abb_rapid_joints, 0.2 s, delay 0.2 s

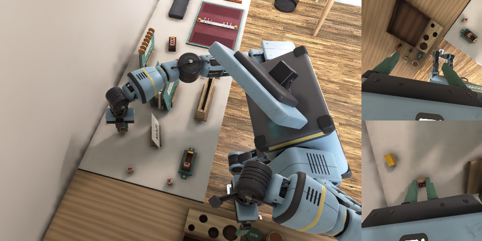R joints 125 1 -105 33 -76 84 -59, 691 -98 28, 0 0 -100, -100 0 0, 21. L joints 49 131 14 114 140 -98 27, 323 380 336, 0 0 -100, 0 -100 0, 110. Torso joints 320. Base. Camera 539 675 1238, -7 -55 -83, -100 5 5
T_ROB_R: MoveAbsJ [125.5,0.9,-105.5,32.8,-75.8,83.9,-59.2], vmax, fine, tool0;
T_ROB_R: g_MoveTo 20.7;
T_ROB_L: MoveAbsJ [48.6,131.1,13.7,113.6,139.7,-98.4,26.7], vmax, fine, tool0;
T_ROB_L: g_MoveTo 110.0;
Set_torso [320.2];
Set_base [0.0,0.0,0.0];

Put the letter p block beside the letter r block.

T_ROB_R: MoveAbsJ [131.7,3.7,-103.8,40.8,-74.5,88.1,-53.2], vmax, fine, tool0;
T_ROB_R: g_MoveTo 0.0;
